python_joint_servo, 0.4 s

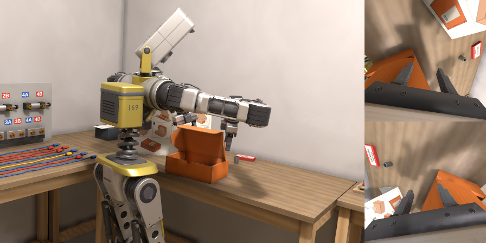R joints 78 64 -82 126 83 -72 104, 388 -180 147, 18 28 -94, -64 -69 -33, 60. L joints 99 23 -103 130 -110 74 4, 333 14 146, 29 -15 -94, 91 -26 32, 60. Torso joints 466. Base. Camera -927 -1347 538, 65 74 -17, 75 -65 7
right.servo_j([1.361, 1.118, -1.428, 2.197, 1.443, -1.250, 1.814])
right.gripper.move(0.060)
left.servo_j([1.722, 0.404, -1.806, 2.261, -1.913, 1.292, 0.071])
left.gripper.move(0.060)
torso.move(0.466)
base.move(0.000, 0.000, 0.000)

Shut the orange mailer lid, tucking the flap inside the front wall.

right.servo_j([1.331, 1.139, -1.443, 2.219, 1.423, -1.226, 1.823])
left.servo_j([1.695, 0.384, -1.823, 2.272, -1.953, 1.287, 0.113])
